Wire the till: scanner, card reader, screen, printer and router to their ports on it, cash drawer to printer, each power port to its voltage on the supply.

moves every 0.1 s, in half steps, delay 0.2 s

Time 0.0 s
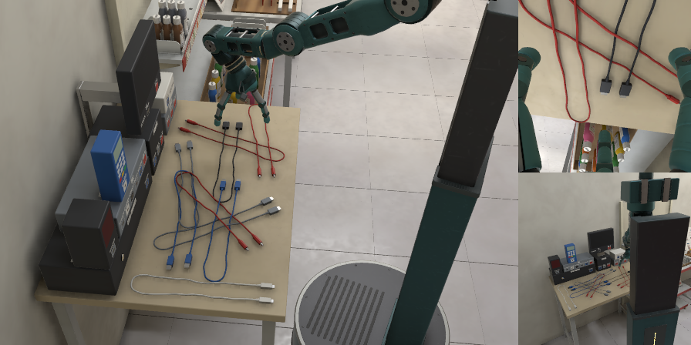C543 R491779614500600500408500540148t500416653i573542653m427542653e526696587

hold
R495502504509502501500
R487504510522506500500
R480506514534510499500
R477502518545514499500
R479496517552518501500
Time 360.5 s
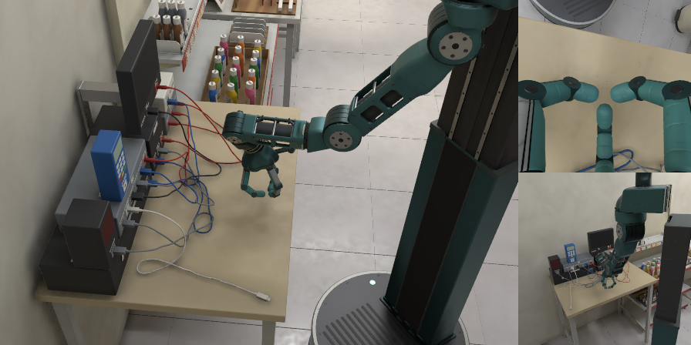C543 R511793539524591467457479412016t500484636i514508636m486508636e553725529

R498502494502500499500 B520501554
B524501566
B527501574
R501500497 B529502577
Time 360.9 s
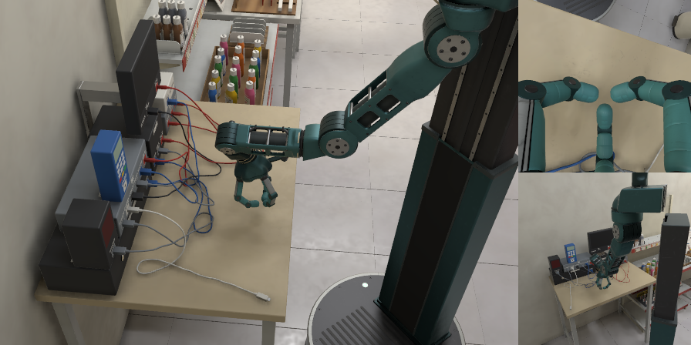C543 R506793527526591469466479408016t500484636i514508636m486508636e549725520

B529502580
B528502577
B526502569
B522501559
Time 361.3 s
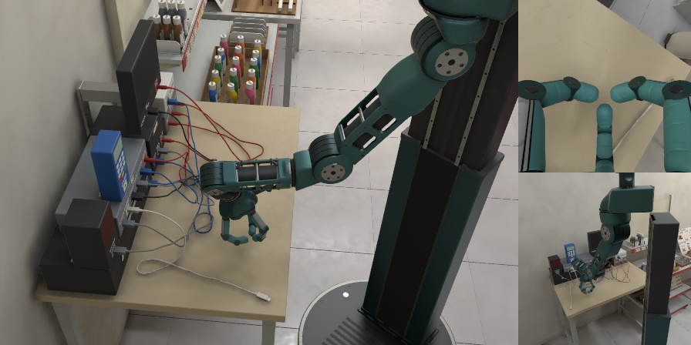C543 R500793496533591476486480403016t500484636i514508636m486508636e543725499

R501498502 B517501546
B512501531
B506500515
R500498506
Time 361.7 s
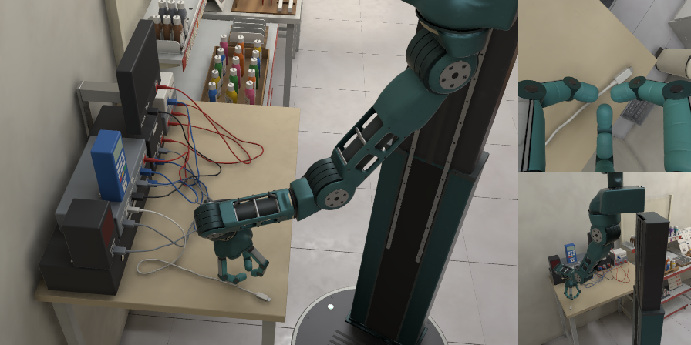C543 R500793471536591482503480402016t500484636i514508636m486508636e542725481

hold
hold
hold
hold
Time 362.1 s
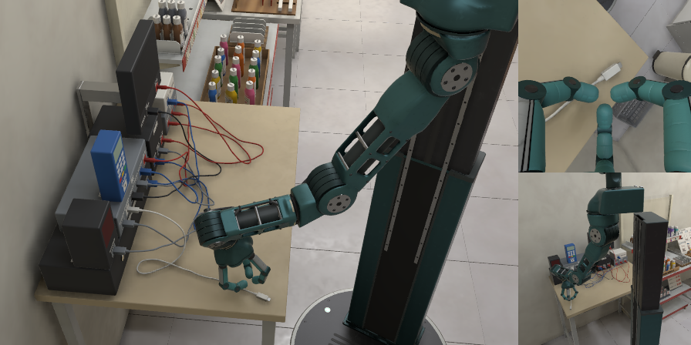C543 R500793468537591483505480402016t500484636i514508636m486508636e542725478

R510516492
R519530488500502500500
R520540490
R512540493500502500500
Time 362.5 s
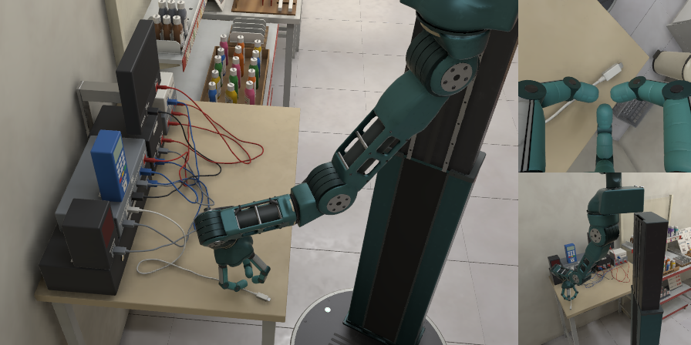C543 R501794467536592483505480402016t500484636i514508636m486508636e543725479

R506536498
R502530499
R498524501
R500518500
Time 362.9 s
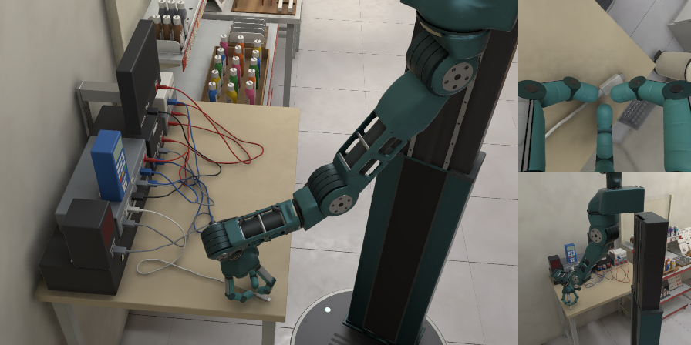C543 R504802466537591483504480402016t500484636i514508636m486508636e543725478

Rm499501502
Rt500503502i496498501m502499502
hold
Rt500503502m503498502
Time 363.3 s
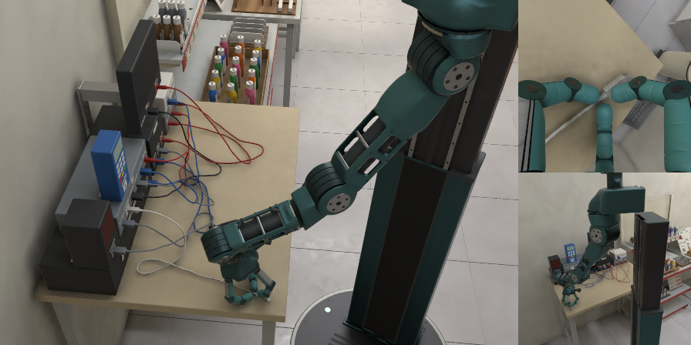C543 R503804466536592482504480402015t500485635i514508635m487508635e541723477

Rt500503501i497498501m503498501
Rt500498501m503498501
Rm504498501
Ri497498502m504498501
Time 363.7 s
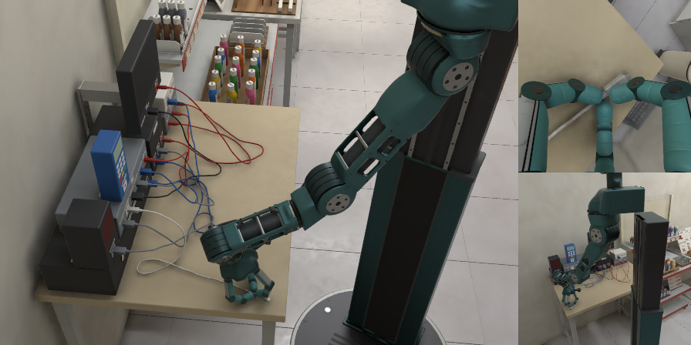C543 R503804466536592482504480402008t500489636i513507635m490506636e541724477

Rm499500500
hold
Ri498499502
Ri498499502
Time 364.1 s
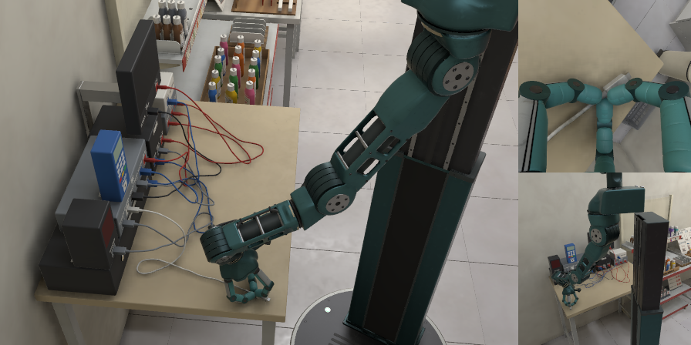C543 R503804466536592482504480402005t500488636i511506634m493504637e541723477

Ri498499503
hold
hold
hold
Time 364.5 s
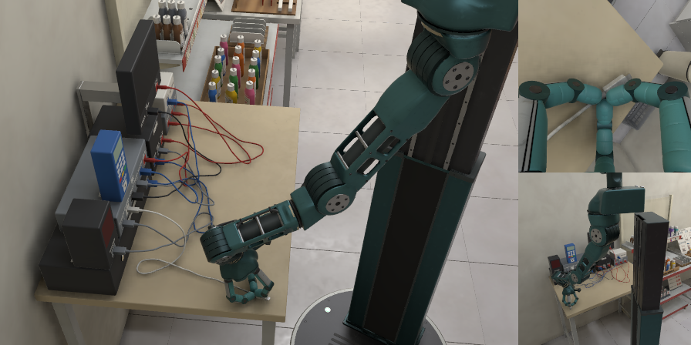C543 R503804465536592482504480402005t500487635i510506634m492505636e541723477

Rt500503499i498499500m504497497
Rt500510494i491495493m513492489
Rt500515489i484491486m520488481
Rt500516488i482490484m522487478
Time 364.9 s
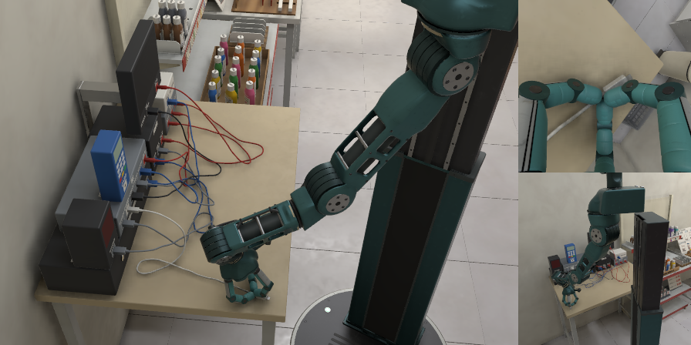C543 R503804466536592483504480402003t500488635i507504633m492505636e541723477

Rt500516487
R504506500t500516487i482490484m523487477
R504504500t500516487
R504502500
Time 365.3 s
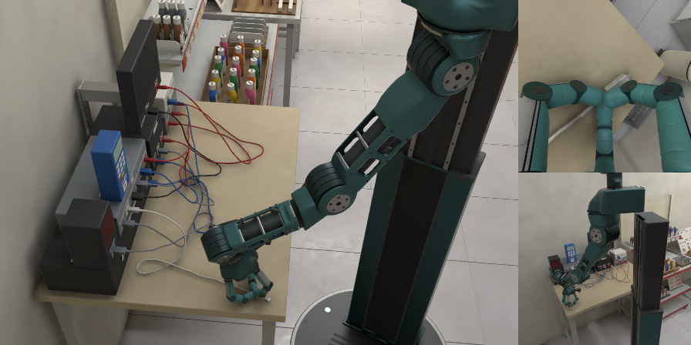C543 R503804466535592482504479402001t500490635i507504632m493504636e541724477

R504498500t500516486i481489483
R504492500t500517486m524486476
R504482500
R502474499t500514488i484491486m521488480
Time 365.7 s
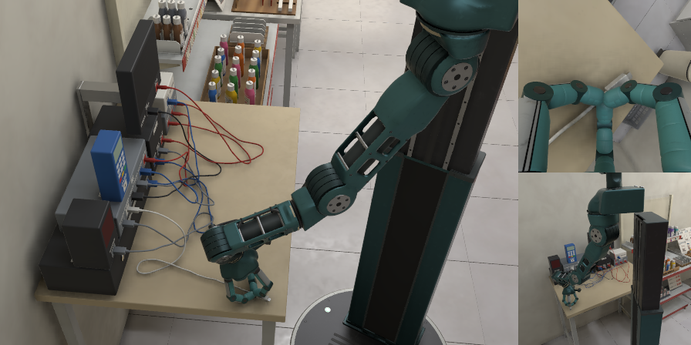C543 R503804466536592482504479402000t500491636i506504633m492504636e542724477

R500468500t500513490i486492488m519489483
R500474500
R501486502
hold
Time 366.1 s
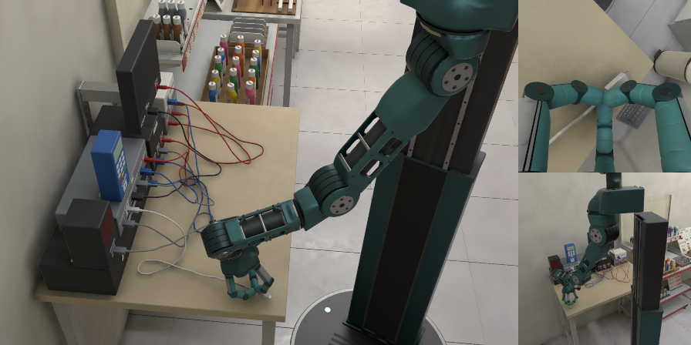C543 R504799466536592482504480402000t500491636i506504634m492504637e544725478

hold
hold
R494500491500512500500
R491500484500524500500
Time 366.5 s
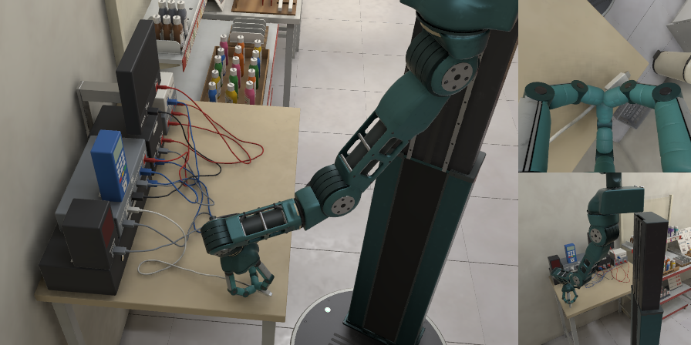C543 R504797466537591483504480402000t500491637i506504634m493504637e544726478

R485500474500540500500
R480500467500554500500
R474500461500568500500
R467500460500576500500
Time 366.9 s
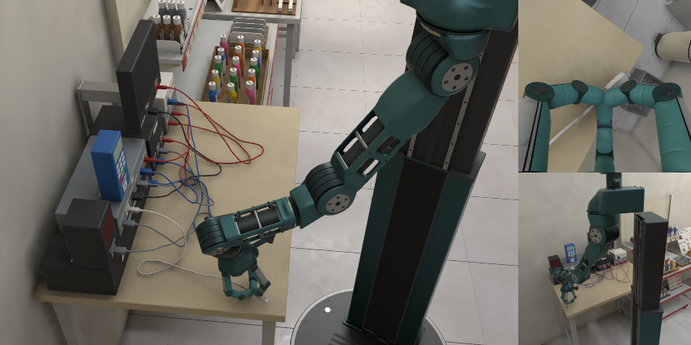C543 R501797462532591475484480403000t500491637i506504634m493504637e541724478

R461500462500578500500
R458500465500578500500t500515488i483490485m522488480
R455500468500578500500t500516486i482489483m523486477
R452498472500578500500t500514489i485491487m520488482
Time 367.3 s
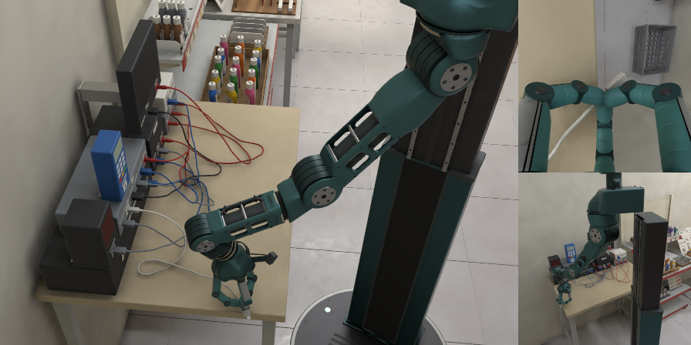C543 R494798453515592463437480425000t500491637i506504634m493504637e534718477

R451498479500578500500t500515487i483490484m522487479
R450500483498580501500t500515488i484491485m522488480
R450500488498580501500t500514489i485491487m520488482
R449498492500578500500t500515488i484491486m521488480
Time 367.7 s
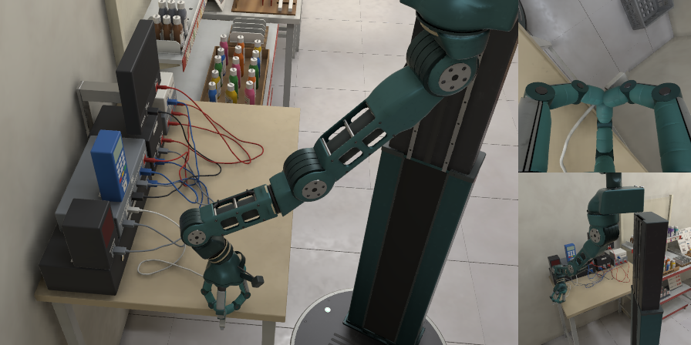C543 R483797448493592460407480470000t500491637i506504635m493504638e529715478

R455480505497570493500t500514488m521488481
R462460517493562488500
R464442534490554487500
R468434549490546487500
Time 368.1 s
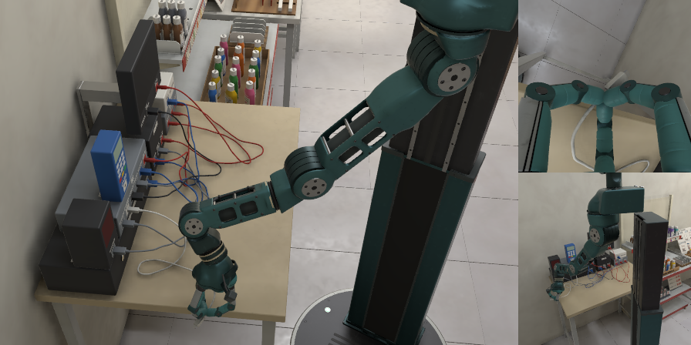C543 R473795448477592467404483521000t500491637i506504635m493504638e530715481

R468426565492540490500
R466426576493536494500t500516487i482490484m523487478
R461430587498536501500t500517485i481489481m524486475
R457436597502538506500t500519483i479488478m526485472
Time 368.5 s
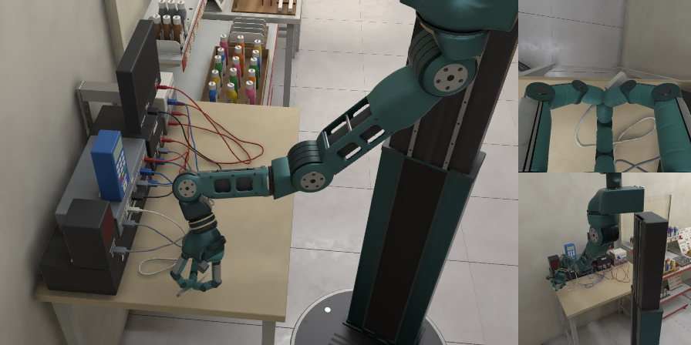C543 R466781459474592470415493552000t500491637i506504635m493504638e531717488

R455444602506540510500t500518485i480489481m525486475
R452450606510540513500t500517485i481489482m524486476
R452458606510540515500t500514488i484491486m521488481
R450462602511538517500m521488480
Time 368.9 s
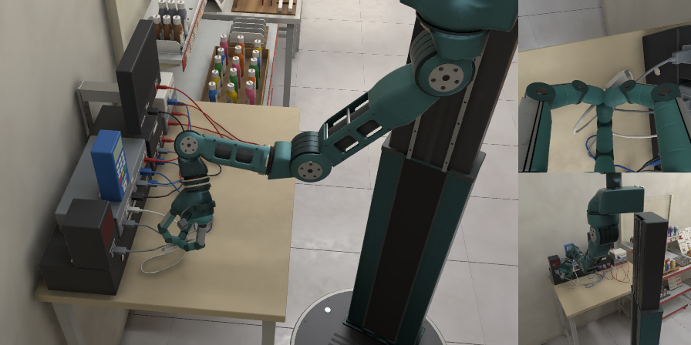C543 R457768479463591480433488573000t500491638i506503635m493504638e532718496

R452468595511536517500
R452472584510532515500
R453480571510526513500
R455486555508520510500
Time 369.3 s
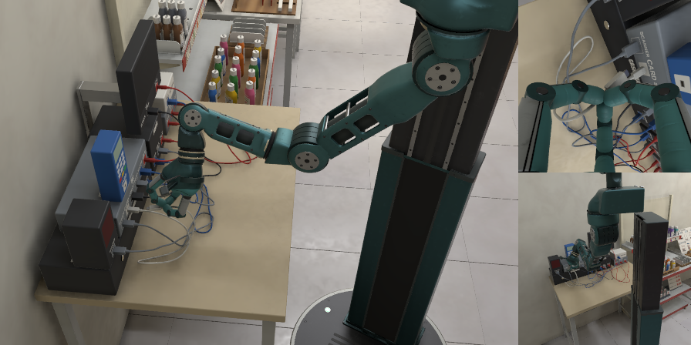C543 R447760500450587499456476587000t500491638i506503635m493504638e532717503

R456492530505510507500
R461496511t500516487i483490484m522487479
R477500503t500515487i484491485m521488480
R491500499
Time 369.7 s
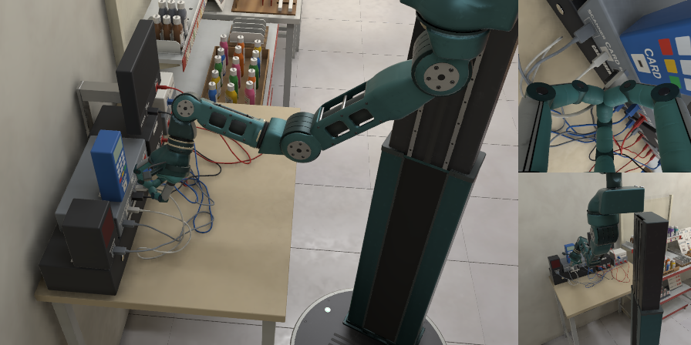C543 R437758510445583508468470590000t500491638i506503635m493504638e528713506

hold
R502498499
hold
hold
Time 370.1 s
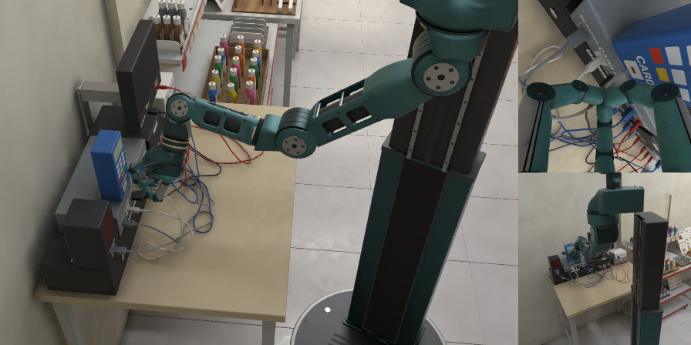C543 R435758510445583508468470590000t500491638i506503635m493504638e525710507

R496500500504508499500
R492500501507514497500
R491498499
R492498501
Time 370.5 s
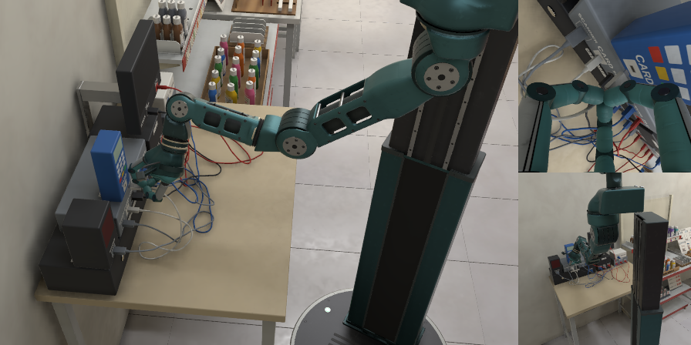C543 R435758511446583512471468590000t500491638i506503635m493504638e525710506

R494500500
R494500500
R492498501
R492498501i483490484m522487479
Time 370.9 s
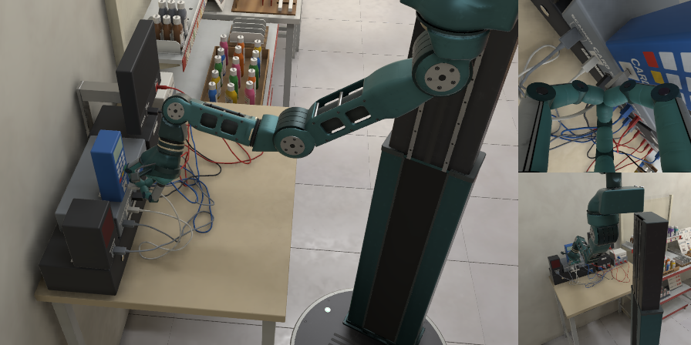C543 R434758511447584514473467590000t500491638i506503635m493504638e524709505

R492498501t500517485i481489482m524486476
Rt500519483i479488479m526485473
Rt500520482i478488477m527485471
hold
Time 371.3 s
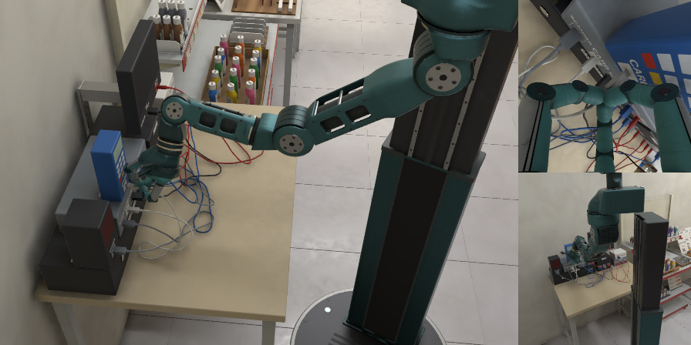C543 R433757511447584514473467590000t500491638i506503635m493504638e523708505

R492500501501500502500
R494498500501498508500
R494498500502496516500
R494498500503494518500
R494496500501492519500
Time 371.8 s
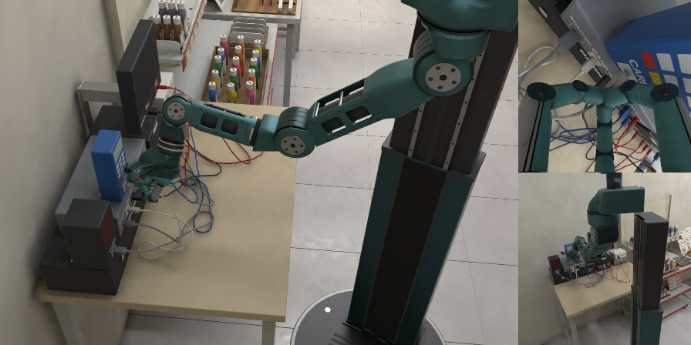C543 R433757511445582514473466590000t500491638i506503635m493504638e524709505

R494494502502492521500
R494494502502494521500
R494496500504494520500
R494496500503492518500
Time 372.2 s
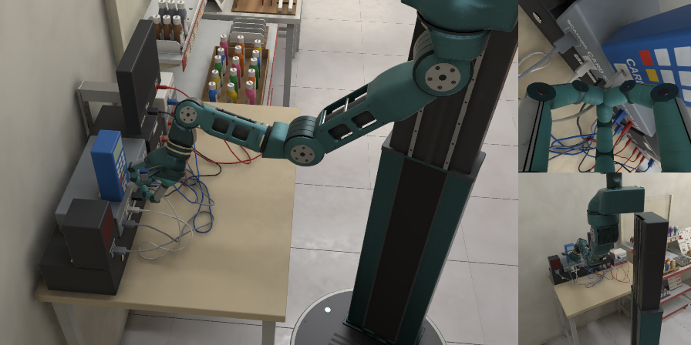C543 R433757511434574513473461588000t500491638i506503636m493504638e529715505

R492496501
R490498502500498506500
R486498501
R481496501
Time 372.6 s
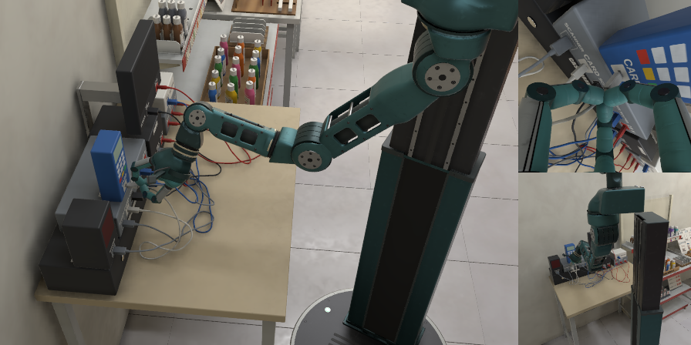C543 R433756511427568511474458587000t500491638i506503636m493504638e534719505

R479496502
R475494503
R473494502
R471494503
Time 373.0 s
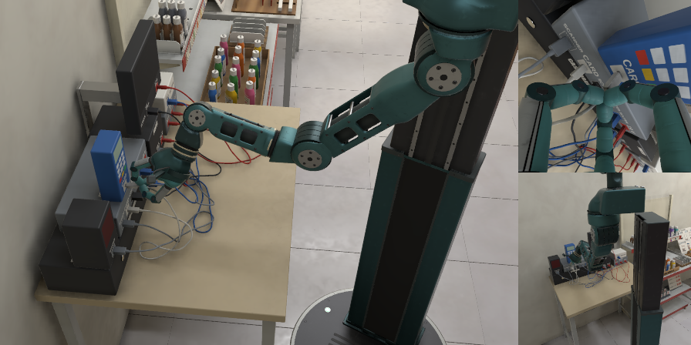C543 R433756511427567511474458587000t500491638i506503636m493504638e533718505

R473498502
R474498504
R473498502
R475498502
